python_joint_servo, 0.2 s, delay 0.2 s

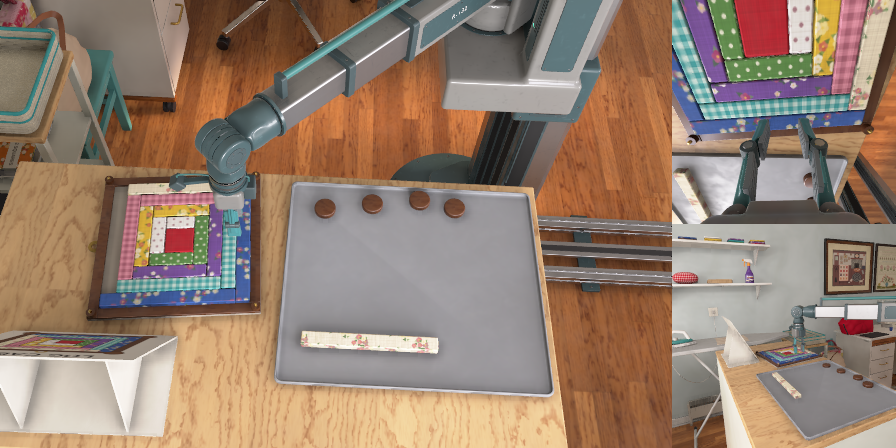R joints -46 90 134 134 0 -90 42, 562 519 64, 1 -1 -100, 6 -100 1, 37. Torso joints 660. Camera 373 1256 1220, -1 -54 -84, -100 -3 3
arm.servo_j([-0.794, 1.573, 0.134, 0.134, -0.008, -1.573, 0.731])
arm.gripper.move(0.037)
torso.move(0.660)

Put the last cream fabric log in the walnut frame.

arm.servo_j([-0.957, 1.567, 0.133, 0.133, -0.004, -1.566, 0.921])
